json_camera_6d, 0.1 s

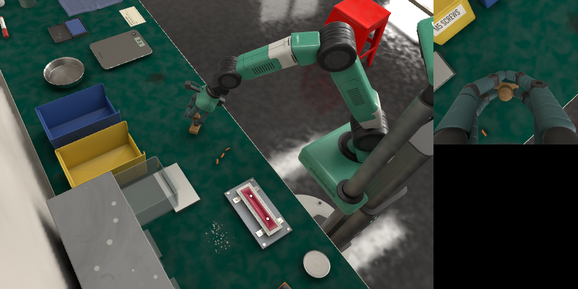R -85 -105 1266, -50 43 75, 12 -82 55, 0, tips 18 -6 147, 18 6 147, -18 19 147, -18 -21 147. Camera 1096, 7 -55 -83
{"arm": {"position": [-0.085, -0.105, 1.266], "rotation": [-0.859, -0.365, -0.358, 0.119, -0.824, 0.553], "gripper": 0.000, "thumb": [0.018, -0.006, 0.147], "index": [0.018, 0.006, 0.147], "middle": [-0.018, 0.019, 0.147], "ring": [-0.018, -0.021, 0.147]}}

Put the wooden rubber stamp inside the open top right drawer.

{"arm": {"position": [-0.083, -0.119, 1.245], "rotation": [-0.860, -0.364, -0.358, 0.119, -0.824, 0.553], "gripper": 0.000, "thumb": [0.018, -0.003, 0.145], "index": [0.018, 0.002, 0.145], "middle": [-0.018, 0.014, 0.146], "ring": [-0.018, -0.016, 0.146]}}
